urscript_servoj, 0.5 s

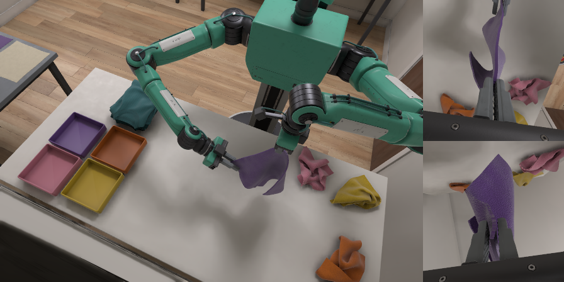R joints 78 46 -93 104 -39 33 -70, 559 -24 189, -2 93 -38, -100 -2 0, 13. L joints 110 27 -83 94 109 -104 -19, 556 82 402, 0 0 -100, -100 0 0, 3. Torso joints 609. Base. Camera 972 13 1049, -47 -17 -86, -40 92 4
servoj([1.3693, 0.7962, -1.6185, 1.8221, -0.6768, 0.5760, -1.2296]) # right
rq_move(226) # right
servoj([1.9175, 0.4703, -1.4497, 1.6407, 1.9044, -1.8118, -0.3362]) # left
rq_move(248) # left
set_torso([0.609])
set_base([0.000, 0.000, 0.0000])

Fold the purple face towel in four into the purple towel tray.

servoj([1.9176, 0.4702, -1.4495, 1.6407, 1.9044, -1.8121, -0.3376]) # left
rq_move(247) # left
